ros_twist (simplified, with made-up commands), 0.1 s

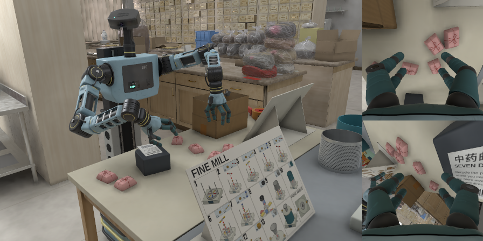R 506 -151 932, 6 73 -68, -63 -50 -59, 71, tips 19 -44 131, 19 44 131, -19 43 131, -19 -44 131. L 564 128 947, 7 4 -100, 100 -7 7, 70, tips 19 43 132, 19 -43 131, -19 -43 131, -19 43 131. Base. Camera 1392 -887 1396, -69 64 -33, 69 72 -3

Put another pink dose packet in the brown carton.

right_twist: {linear: {x: -0.053, y: -0.183, z: -0.009}, angular: {x: -0.49, y: 1.03, z: -1.27}}
right_gripper: {position: 0.072}
right_thumb: {thumb_x: 0.000, thumb_y: 0.000, thumb_z: 0.000}
right_index: {index_x: 0.000, index_y: 0.000, index_z: 0.000}
right_middle: {middle_x: 0.000, middle_y: 0.000, middle_z: 0.000}
right_ring: {ring_x: 0.000, ring_y: 0.000, ring_z: 0.000}
left_twist: {linear: {x: -0.055, y: -0.095, z: -0.030}, angular: {x: 0.06, y: 0.13, z: -1.82}}
left_gripper: {position: 0.072}
left_thumb: {thumb_x: 0.000, thumb_y: 0.000, thumb_z: 0.000}
left_index: {index_x: 0.000, index_y: 0.000, index_z: 0.000}
left_middle: {middle_x: 0.000, middle_y: 0.000, middle_z: 0.000}
left_ring: {ring_x: 0.000, ring_y: 0.000, ring_z: 0.000}
cmd_vel: {linear: {x: 0.000, y: 0.000}, angular: {z: 0.00}}
